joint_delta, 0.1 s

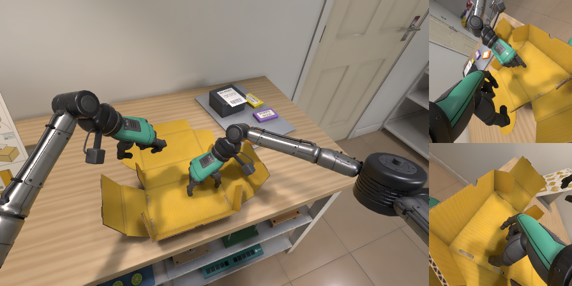R joints 76 29 -83 68 108 -61 -62, 542 -48 17, 0 0 -100, -1 100 0, 49, tips 15 3 125, 15 90 125, 7 44 74, -9 40 66, -21 39 59. L joints 78 26 -57 66 85 -80 -61, 612 102 157, 21 11 -97, -3 99 11, 29, tips 16 -17 107, 16 -77 107, 6 -44 75, -10 -40 66, -22 -39 59. Torso joints 284. Base. Camera 183 72 614, 64 -27 -72, -35 -94 3

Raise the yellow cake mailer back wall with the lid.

R497493488486488496497485t501500500i502482500m500500500r500500499l500499499 L493487495449455567430500t500500500i500500500m500500500l500500500 B500500500
